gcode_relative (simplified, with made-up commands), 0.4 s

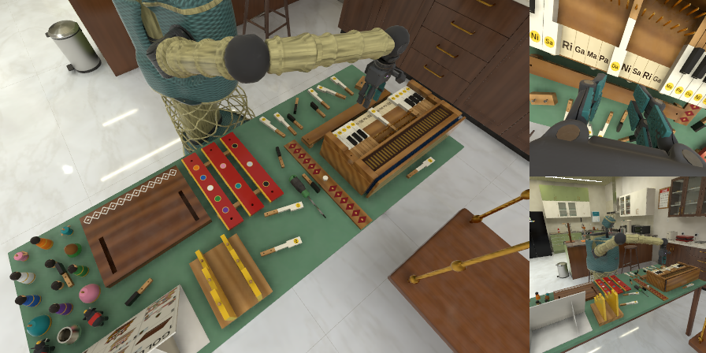R 812 63 167, 1 1 -100, -32 -95 -1, 48. Base. Camera 873 -785 890, -27 41 -87, 85 53 -1

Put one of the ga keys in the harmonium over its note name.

G91 G1 X-76.7 Y-51.9 Z-13.5 A0.0 B0.0 C1.7 S47.8
